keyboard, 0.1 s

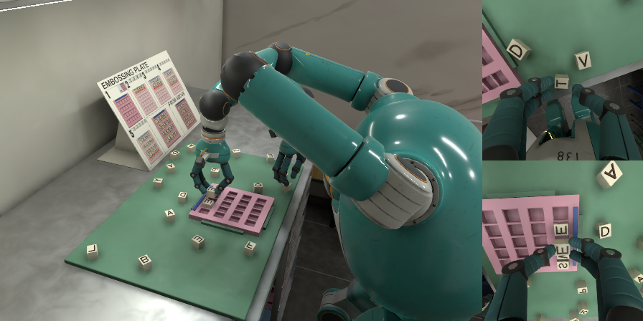R -47 568 816, -1 100 0, -95 -1 32, 19, tips 0 -19 145, 12 17 147, -12 17 146. L 169 577 902, -1 100 1, 70 0 71, 28, tips 0 23 146, 12 -22 147, -12 -22 147. Base. Camera 635, 3 51 86, 100 -6 0

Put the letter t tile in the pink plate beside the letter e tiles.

R> f5 x15 L> f5 z5
